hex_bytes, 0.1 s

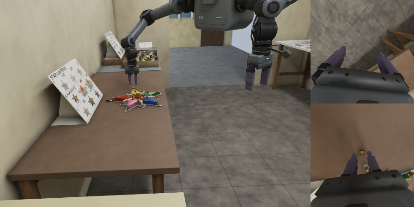R -179 496 1569, -1 100 0, 100 1 -2, 32. L 401 301 873, 0 100 0, -81 0 -59, 94. Base. Camera 545, -1 39 92, 100 4 0

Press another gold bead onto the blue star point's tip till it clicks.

800800800800800800A86800800800800800800000800800800
